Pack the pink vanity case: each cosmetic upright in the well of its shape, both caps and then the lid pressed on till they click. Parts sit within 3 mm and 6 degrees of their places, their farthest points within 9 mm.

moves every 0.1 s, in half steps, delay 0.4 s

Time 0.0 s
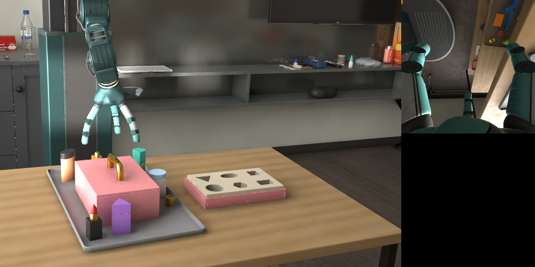C517 R444619629508599491498492400148t500416653i573542653m427542653e423537676

hold
R499498498t500506500i495497500m505497500
R498498497500502500500t500512500i490494500m510494500
R496494493499506498500t500511500i490494500m510494500
R493490492499510498500t500508500i491495500m509495500
R490486490497512499500t500506500i491495500m509495500
R488484486497516499500t500505500i491495500m509495500
R488482484496516497500t500506500i491495500m509495500
R488482484496516497500t500507500i491495500m509495500
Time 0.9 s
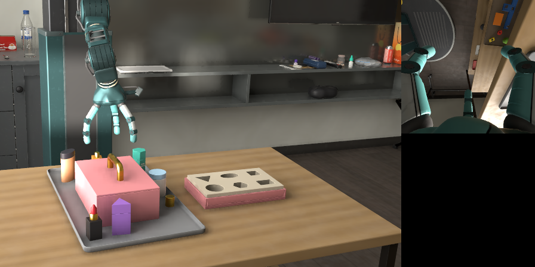C517 R443618628508599491496491400130t500427653i563537653m437537653e423537676

R489482485498516497500t500508500i490494500m510494500
R488482486498518497500t500508500i490494500m510494500
R487482484497518499500t500508500i490494500m510494500
R487482484497516499500t500508500i490494500m510494500
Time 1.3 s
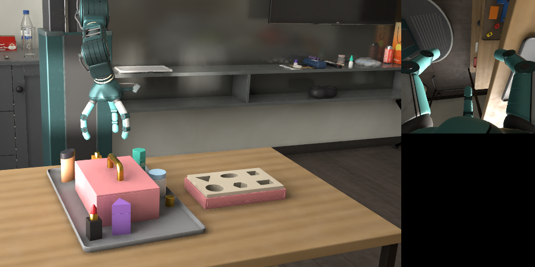C517 R441615625509599488486490402108t500434653i553530653m447530653e422537677

R488482484496516497500t500508500i489494500m511494500
R488482484496516497500t500510500i490494500m510494500
R488482484499516498500t500512500i495497500m505497500
R487482484499516498500t500512500i497498500m503498500
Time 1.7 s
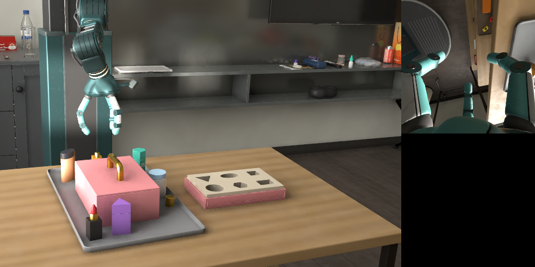C517 R438611622509599485473488404083t500444653i541524653m459524653e421537677

R488482484496516497500t500502499i497498499m503498499
R489484485496516497500t500508497i487493495m513493495
R487482484496516497500t500504500i499500500m501500500
R487482484496516497500i503502501m497502501
